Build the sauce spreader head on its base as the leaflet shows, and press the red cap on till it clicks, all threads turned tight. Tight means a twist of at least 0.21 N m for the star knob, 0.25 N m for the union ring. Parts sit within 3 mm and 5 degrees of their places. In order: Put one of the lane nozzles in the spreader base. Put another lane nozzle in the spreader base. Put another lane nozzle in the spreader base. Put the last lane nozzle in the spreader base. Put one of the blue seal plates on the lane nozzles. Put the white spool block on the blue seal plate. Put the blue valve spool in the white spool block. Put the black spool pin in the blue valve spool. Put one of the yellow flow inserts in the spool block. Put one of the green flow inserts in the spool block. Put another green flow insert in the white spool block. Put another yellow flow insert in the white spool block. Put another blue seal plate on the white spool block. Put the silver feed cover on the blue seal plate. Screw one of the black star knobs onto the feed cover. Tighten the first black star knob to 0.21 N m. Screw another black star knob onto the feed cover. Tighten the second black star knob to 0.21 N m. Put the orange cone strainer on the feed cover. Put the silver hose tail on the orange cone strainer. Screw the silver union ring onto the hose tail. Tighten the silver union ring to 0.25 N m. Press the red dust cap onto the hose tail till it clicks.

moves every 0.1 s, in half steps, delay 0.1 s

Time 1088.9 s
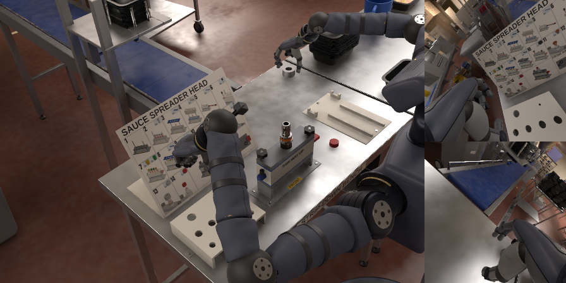C541 R550737621500600499421501562064t515507625i524586625m506586625r490540566l479539559e646686580 L472704459500600500579500439029t516484607i516422608m506457574r490460566l478461560e502691372

R513540600503514501500e468524505
R512544598502514499500
R512546591502512499500
R509544571502510499500
R507538549500508500500
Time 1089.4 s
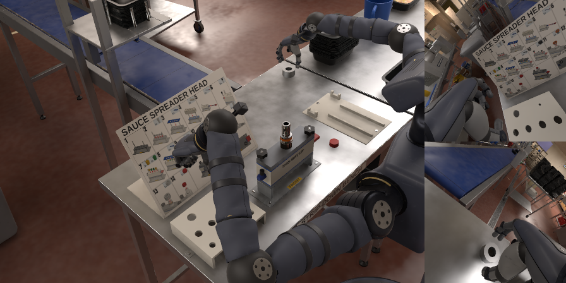C541 R554749647500600500429500571064t515507625i524586625m506586625r490540566l479539559e636694582 L472704459500600500579500439029t516484607i516422608m506457574r490460566l478461560e502691372

R502520523
R500506506
hold
hold
R498506501
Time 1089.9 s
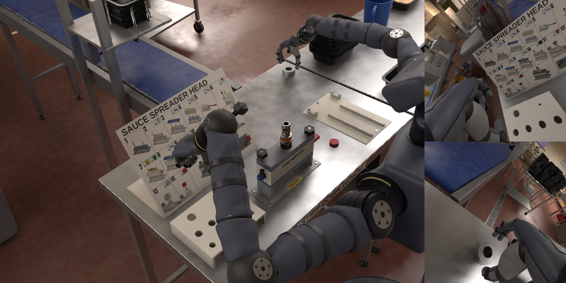C541 R554753651500600500431500573064t515507625i524586625m506586625r490540566l479539559e632698582 L472704459500600500579500439029t516484607i516422608m506457574r490460566l478461560e502691372

R498516501503500501500
R497524499
R499526498
R500524500
R502520499
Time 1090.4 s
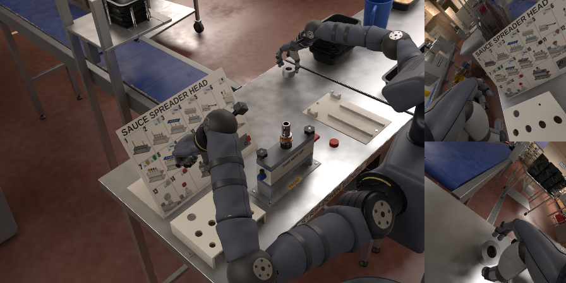C541 R554758651500600501431499573064t515507625i524586625m506586625r490540566l479539559e632700583 L472704459500600500579500439029t516484607i516422608m506457574r490460566l478461560e502691372

R500512500
R500504500
hold
hold
Rt500504500i500495500m500495500
hold
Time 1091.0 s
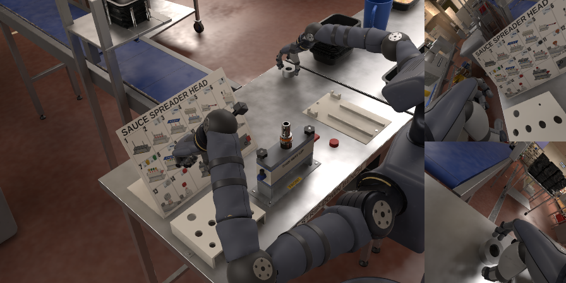C541 R554760651500600501431499573063t515508625i524586625m506586625r490540566l479539559e632702583 L472704459500600500579500439029t516484607i516422608m506457574r490460566l478461560e502691372

Rt500504500i500495500m500495500
Rt500504500i500495500m500495500
Rt500504500i500495500m500495500
Rt500504500i500495500m500495500
Rt500504500i500495500m500495500
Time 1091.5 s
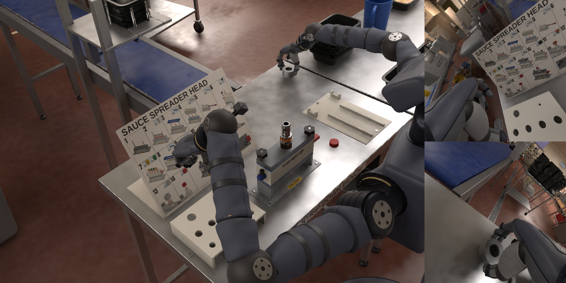C541 R554760651500600501431499573049t515514625i524577625m506578625r490540566l479539559e632702583 L472704459500600500579500439029t516484607i516422608m506457574r490460566l478461560e502691372

Rt500500499i500499500m501500500
Rt501508499i500497500m500497499r500500499l500500499
Rt501517498i499494499m500493498r500500497l500500498
Rt502522496i499490498m500490497l501500497
Rr500500497
R500488494500498500500t501522496i499488498m500488497r500500497l501501497
R498470482500496500500
